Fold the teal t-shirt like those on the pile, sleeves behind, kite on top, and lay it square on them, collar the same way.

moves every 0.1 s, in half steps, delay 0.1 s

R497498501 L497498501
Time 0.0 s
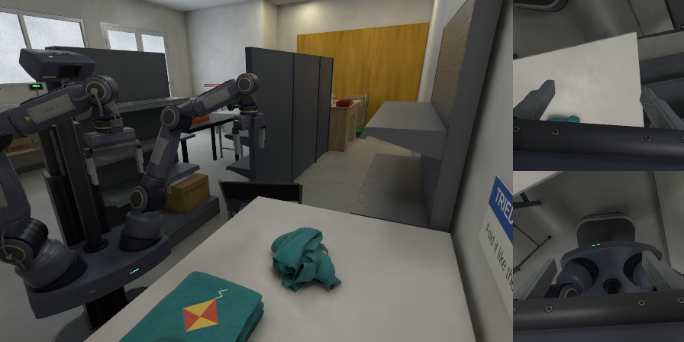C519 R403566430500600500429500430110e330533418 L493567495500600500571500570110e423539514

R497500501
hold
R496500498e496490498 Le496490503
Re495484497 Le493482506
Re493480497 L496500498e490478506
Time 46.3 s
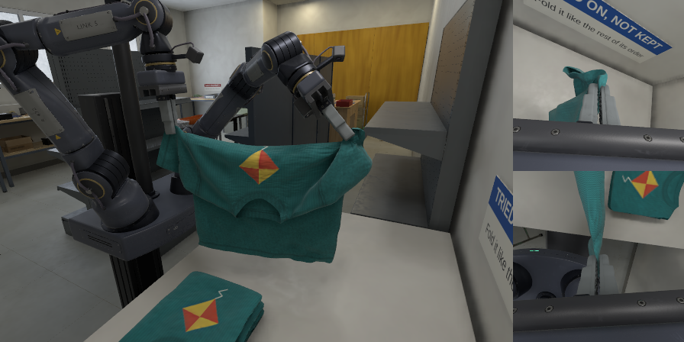C519 R452532404504600497471498404003e372484403 L543532376551568448466460415003e491507481

R498508513505520504500 L480508453503514488500
R499508511505520504500 L483508457502514490500
R499508511503516504500 L484508459502512490500
R498506508501512503500 L487506467502510492500
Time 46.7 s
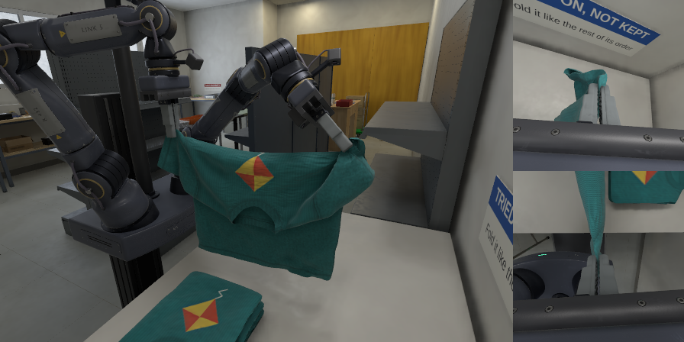C519 R452534406501600499459500409003e373484403 L540534367551566444456465418003e490509475

R498504508501510503500 L488504474501506494500
R499504506502506501500 L492502483500504496500
L495502491
R498500504500502500500
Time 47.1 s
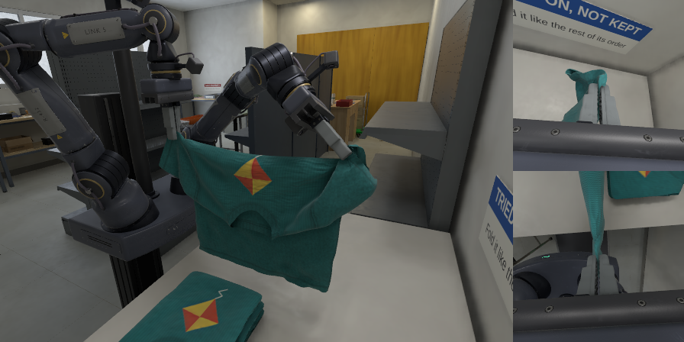C519 R452535407500600500454500411003e374484403 L538535362551564443451467419003e488512470

R498498504
L498496504
hold
hold
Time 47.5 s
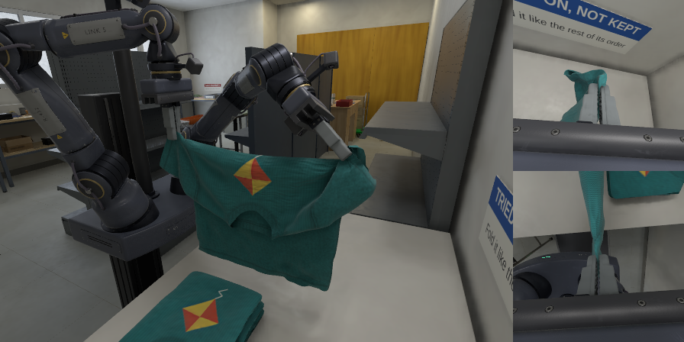C519 R452535407500600500453500412003e374484403 L538535362551564443451467419003e488512470

R498498504
R500498504 L500496504
hold
hold
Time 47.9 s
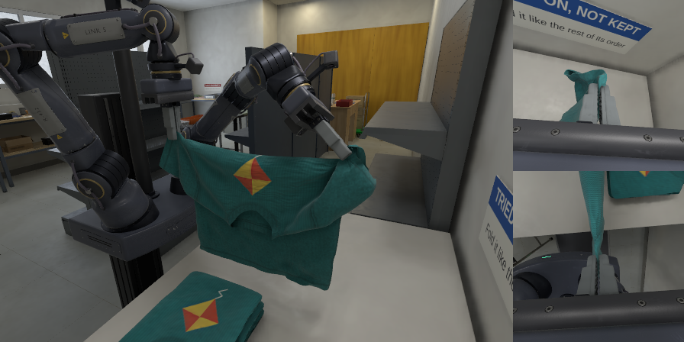C519 R452535407500600500453500412003e374484403 L538535362551564443451467419003e488512470

hold
hold
hold
hold
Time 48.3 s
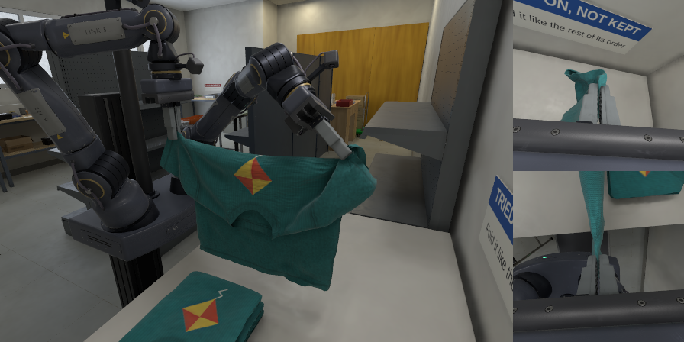C519 R452535407500600500453500412003e374484403 L538535362551564443451467419003e488512470

hold
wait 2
R498508504 L498506504502500501500
R498518504 L498516504
R500526504 L500526504504500502500
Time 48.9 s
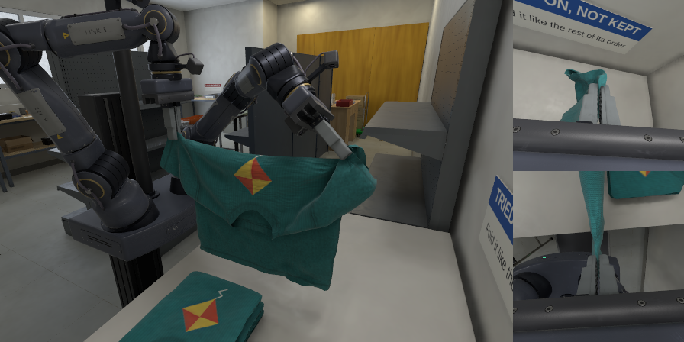C519 R452535407500600500453500412003e374484403 L538535362551564443451467419003e488512470

R501528507 L501530507504500502500
R503532512 L503534512505500504500
R505534518 L507534519505500504500
R510534525 L512534526506500505500
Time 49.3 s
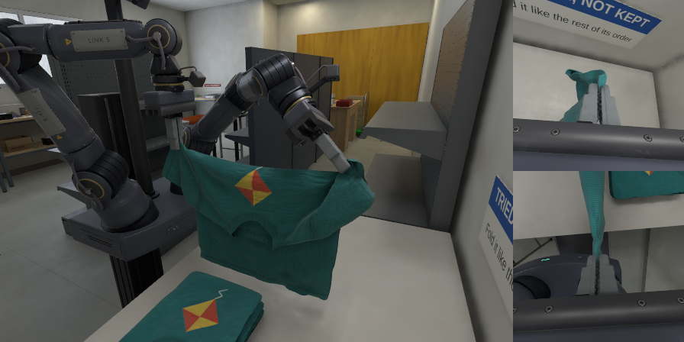C519 R453543409500600500453500412003e375484403 L538543363550567445452469418003e490513471

R514532531 L512530530507500508500
R515532534 L514530535507500508500
R516530536 L516530536508502506500
R516528536 L516530536508500506500e522510519
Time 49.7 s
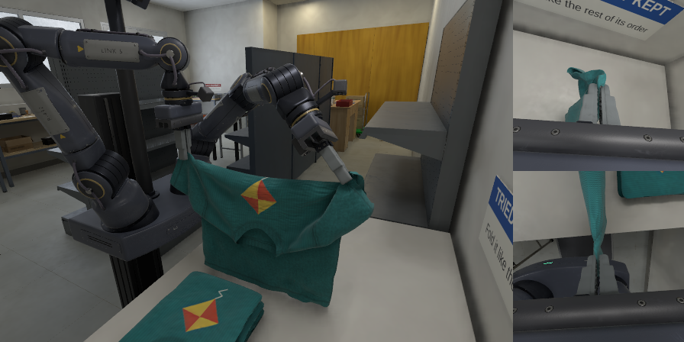C519 R455550414499600500453500412003e378483402 L541549368547572449453471417003e493514474

R514530535 L514530535508500506500
R515530534 L515530534507500503500
R515530534 L515530534508498502500
R515532534 L517532535508498502500
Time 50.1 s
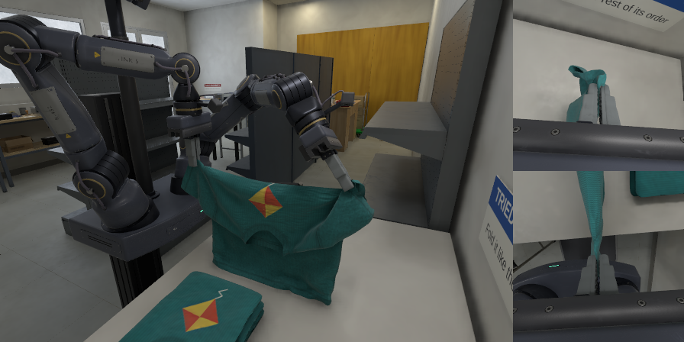C519 R459556421500600500453500412003e385483402 L545556376544577453454474415003e497515479

R515532534 L515532534507500503500
R515534534 L515532534507500503500
R515532534 L515532534508498502500
R513532533 L515532534508498502500
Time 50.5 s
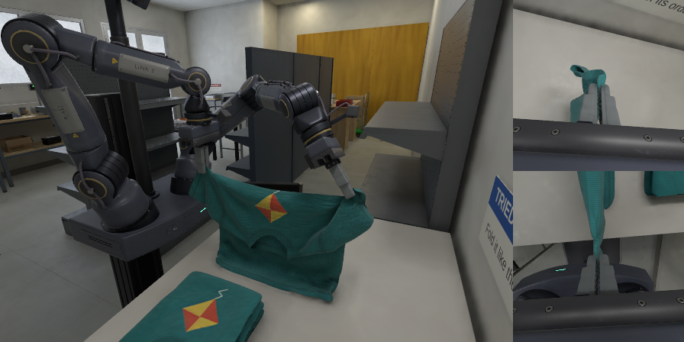C519 R463564428500600500453500412003e393482402 L549564382542580458455478413003e500515482

R515532534 L517532535507498503500
R515532534 L515532534507500503500
R516532532 L513532533508500502500
R513532533 L513532533508498502500
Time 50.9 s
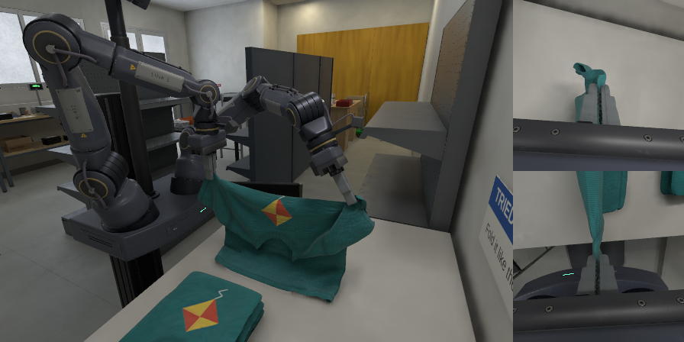C519 R466571435500600500453500412003e401482403 L552571389541583463457482412003e502516485

R513534533 L515534534507498503500
R514534531 L516534532507498503500
R514534531 L514534531508500502500
R514532531 L512534530506500501500
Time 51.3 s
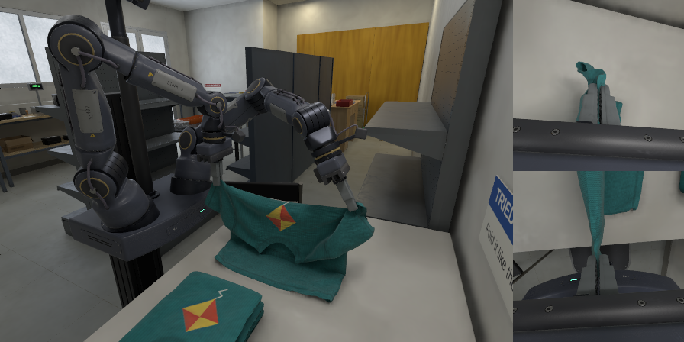C519 R470580442499600500453500412003e413484406 L556579397540586468458486410003e505518488

R514534531 L513532533505498503500
R514534531 L515532534505498503500
R514534531 L514534531507500503500e516518512
R514534531 L512534530508500502500e515520510
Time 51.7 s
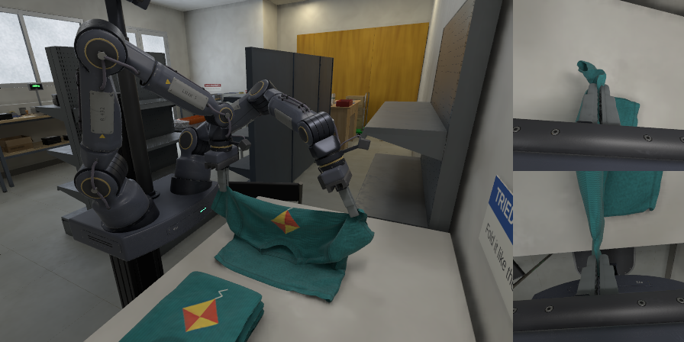C519 R473586448499600500453500412003e420485409 L559586403539588472459489409003e507520490

R514534531 L514532531506498501500
R512534530 L514534531505498503500
R514534531 L514534531507500503500
R514534531 L512534530508500502500
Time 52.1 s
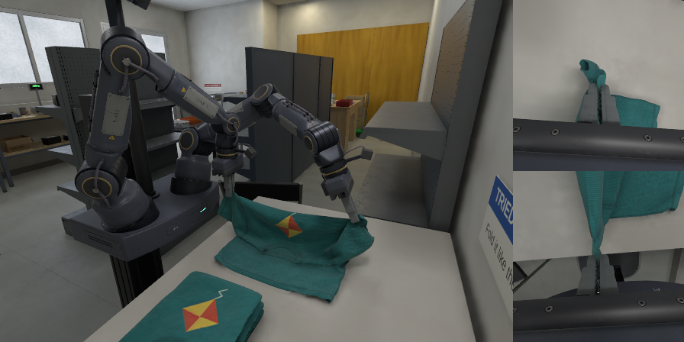C519 R477594455500600500453500412003e429488414 L563594409537590477460493409003e510523493

R512534530 L512534530506498501500
R513534528 L512534530504500502500
R513534528 L513536528504500502500
R513538528 L515536529
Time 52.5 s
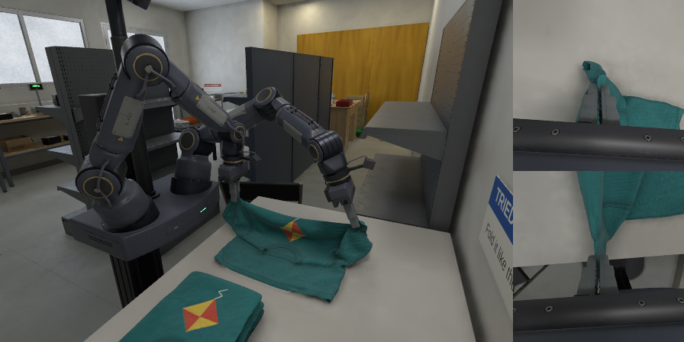C519 R480602461500600500453500412003e438492420 L566601416536591481460496408003e512526495

R513538528 L513536528501500503500
R511536527 L512534530
R513534528 L511534527
R511534527 L511534527502500501500
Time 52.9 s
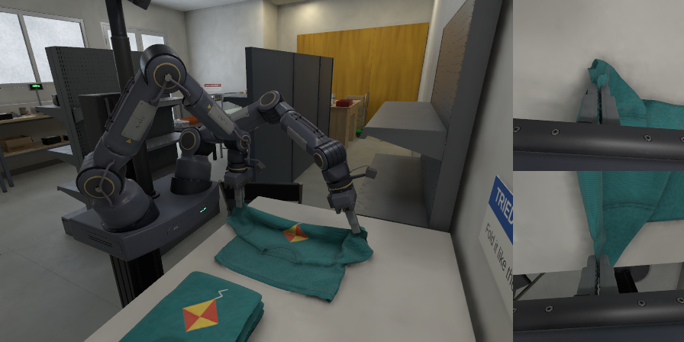C519 R484610467500600500453500412003e445497426 L569610422534592482460496408003e514529498

R510532525 L510532525
R508528521 L509528522502500501500
R508524520 L508524517
R507518514 L507518514
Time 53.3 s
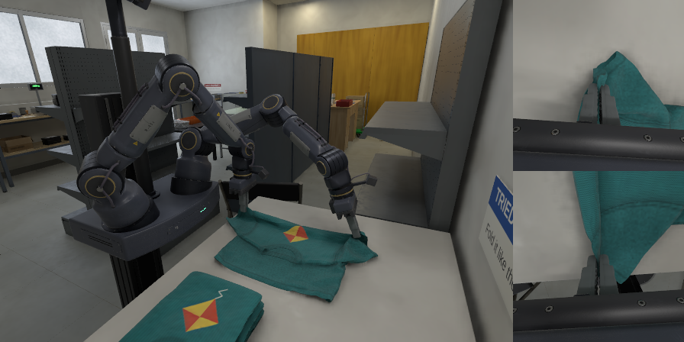C519 R486617473499600500453500412003e451502432 L572617427533593482460497408003e516532500

R504514511 L504512511
L499506506
hold
R498498499
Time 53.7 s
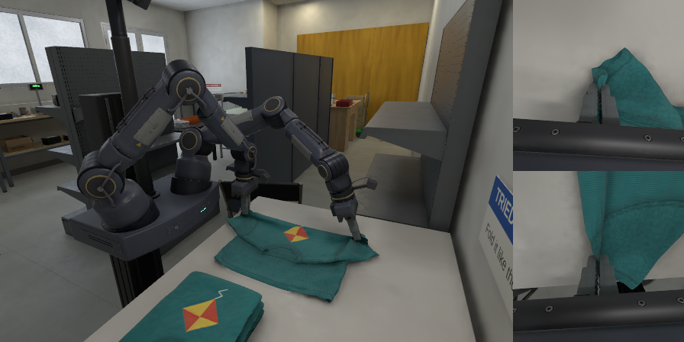C519 R488621475500600500453500412003e453504435 L574621430533593482460497408003e517534501

hold
hold
hold
R497498496 L497498496
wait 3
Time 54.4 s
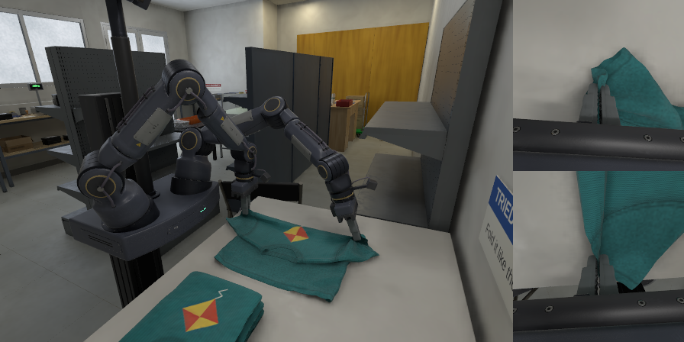C519 R488620475500600500453500412003e453504435 L573621430533593482460497408003e517534501

R498500499500500500530 L498498499500500500530
hold
hold
hold
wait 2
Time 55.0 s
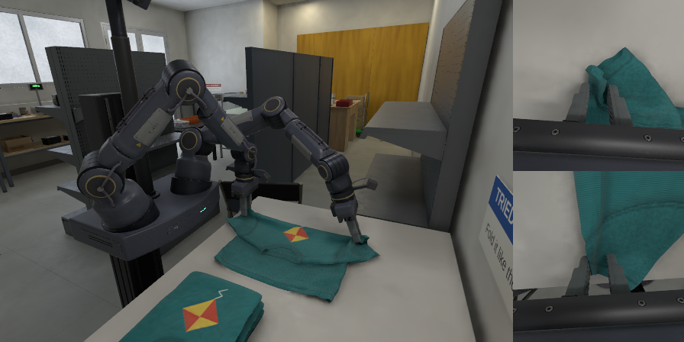C519 R488621475500600500453500412028e453504434 L574621430533593482460497408030e517534501

R496496498
R496488498 L496488498501500503500
R496480498 L496478498
R497472496 L495470497501500503500
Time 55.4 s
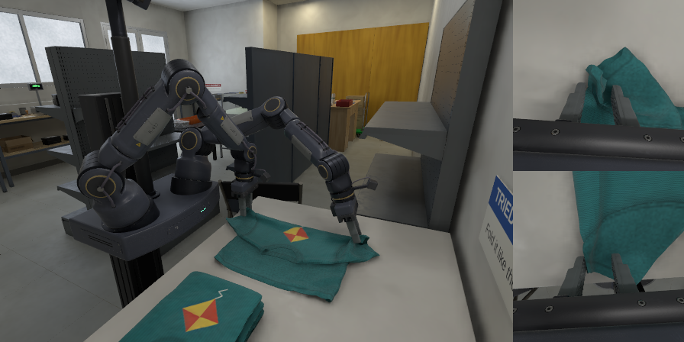C519 R488620475500600500453500412033e453504434 L573620429532593483460497408033e517534501

R499468493 L492466494501498503500
R498466486 L487464490504500506500
R499466479501500498500 L482464487506502507500
R501470470 L475468484506502510500
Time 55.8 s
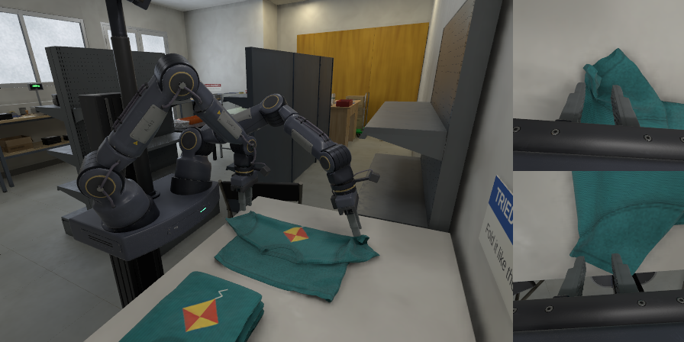C519 R488613473500600500453500412033e449500431 L572613428530594484461497408033e516531500

R503472461 L467470480507504512500
R502478454 L463478476508506515500
R503482453 L461482475510504516500
R503490451 L461488475509504513500
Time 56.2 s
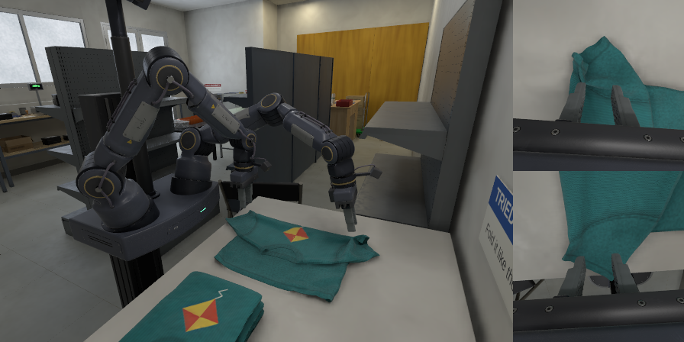C519 R488608465500600500453501412033e445497424 L566607424521597488458498409033e514531496

R505496452 L460496472507504512500
R505502452 L460502472507502512500
R505506452 L461506475506502510500
R505508452 L463510476506504510500
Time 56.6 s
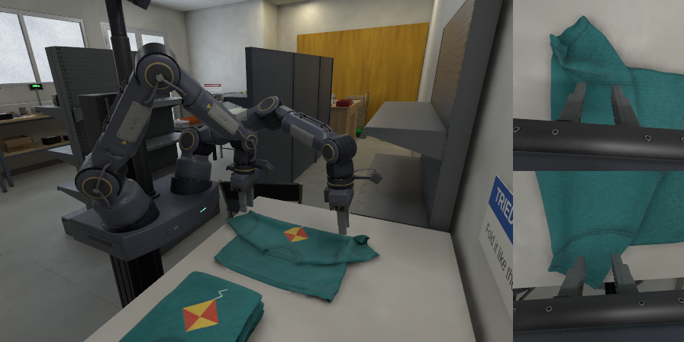C519 R490607455500600500453501412033e443496418 L558606418510599494456500410033e513533488

R506510454 L464510478506504512500
R506510459 L466510479506502512500
R505508467 L473508483505500509500
R501506474 L478504485
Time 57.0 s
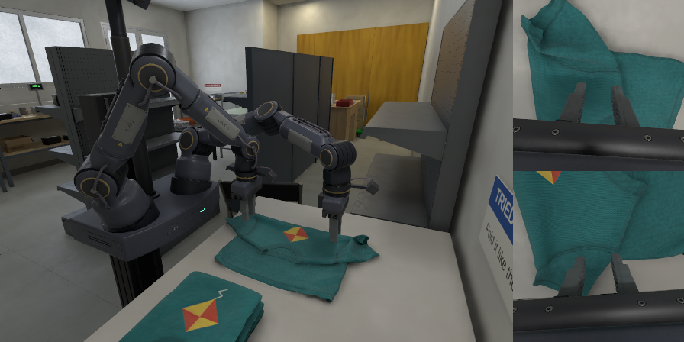C519 R491609445500600500453501412033e443497413 L551609414502600499454500411033e511536482

R500504480 L483502490501502503500
R501502489 L491500496
L496500500
hold
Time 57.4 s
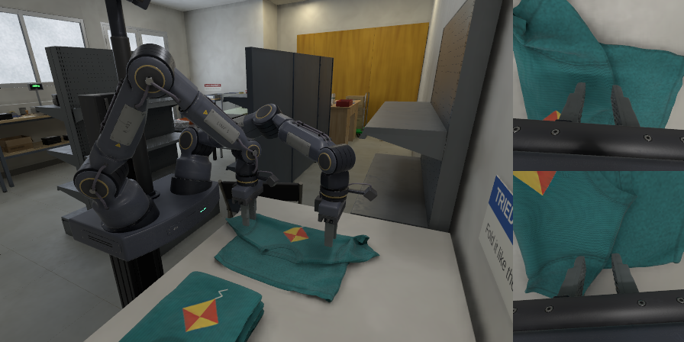C519 R492610440500600500453501412033e443497410 L547610411500600500453500412033e510538479

hold
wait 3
R498498504
hold
hold
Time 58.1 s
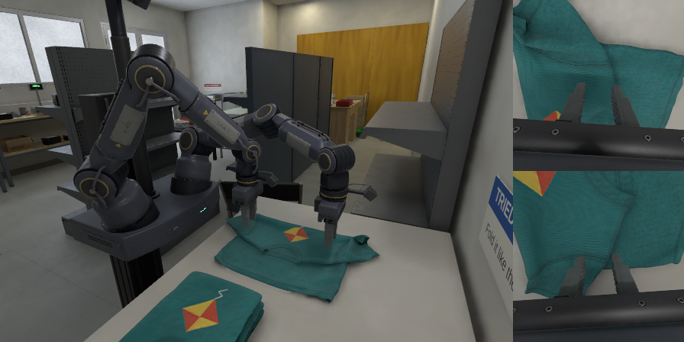C519 R492610440500600500453500412033e443497411 L547610411500600500453500412033e510538479

hold
R498504499 L499504502
R498512499 L499510502
R498520499 L498518499e506520496
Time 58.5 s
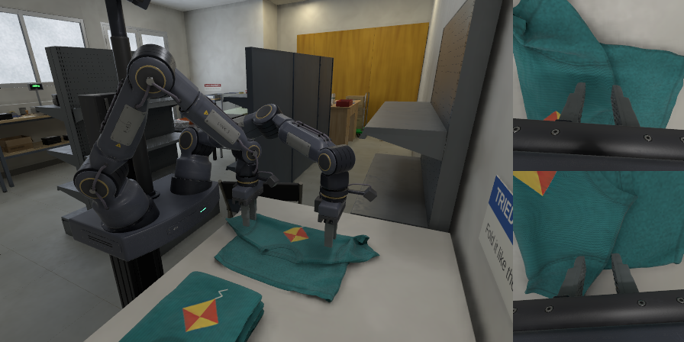C519 R492611440500600500453500412033e443497411 L547611411500600500453500412033e510538479

R497524501 L498524499
R496530500e521518499 L498532499
R496532500 L500534500
R496530498 L498530499
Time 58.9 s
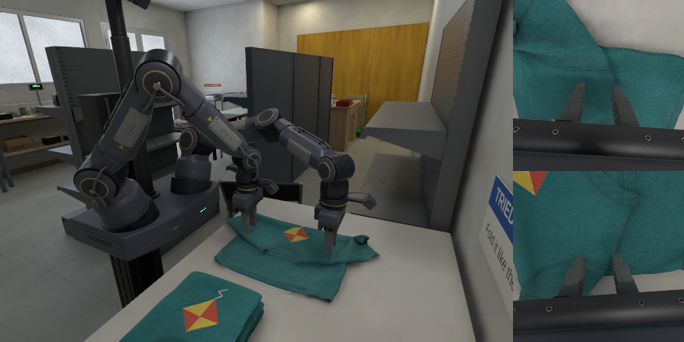C519 R492617440500600500453500412033e446500411 L547617411500600500453500412033e511541479

R496526498 L498524499
R497516501 L498516499
R497510501 L498512499
hold
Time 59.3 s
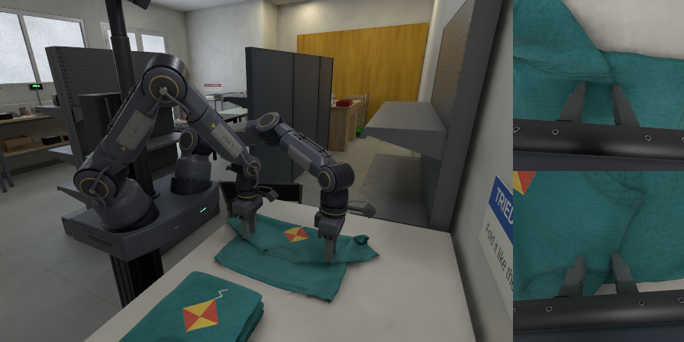C519 R491622440500600500453500412033e450503412 L548622410500600500453500412033e512545478

R498502499 L497500501
hold
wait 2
L497500501
R497502501 L497502501
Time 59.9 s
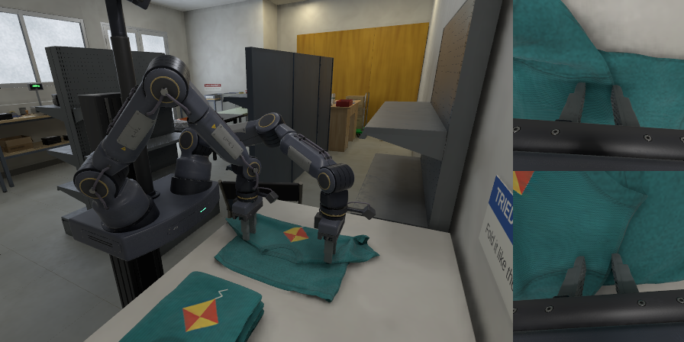C519 R491622440500600500453500412033e450503412 L548622410500600500453500412033e512545478

R497504501 L499504502
R499504502 L500504500
R499502502
R498502499 L497502501
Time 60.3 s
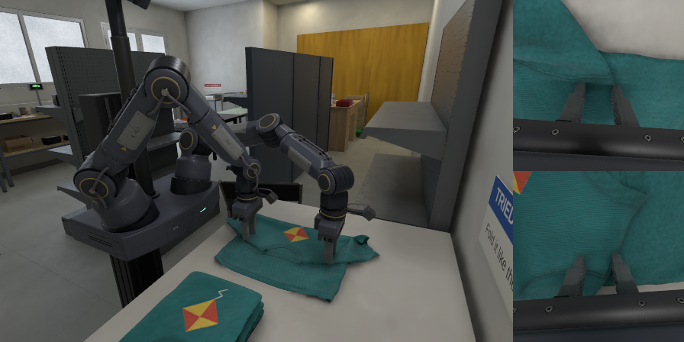C519 R491623440500600500453500412033e450503412 L548623411500600500453500412033e512545478

R498504499 L497504501
L497504501
R499502502 L497502501
R497502501 L497502501
